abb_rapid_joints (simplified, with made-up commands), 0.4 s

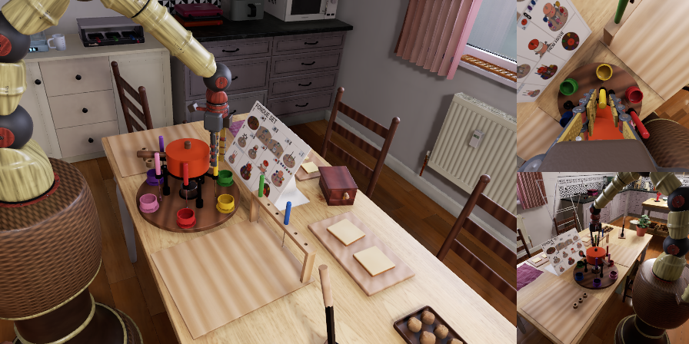R joints 27 13 31 91 0 45 37, 530 -256 216, 0 0 -100, -90 -43 0, 26. Torso joints 249. Base. Camera -231 -1028 927, 65 50 -57, 65 -75 7
MoveAbsJ [27.2,12.8,31.3,91.0,0.1,44.7,37.5], v10, fine, tool0;
g_MoveTo 26.4;
Set_torso [248.7];
Set_base [0.0,0.0,0.0];

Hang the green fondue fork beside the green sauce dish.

MoveAbsJ [27.7,8.9,26.5,89.6,0.1,54.7,36.0], v300, fine, tool0;
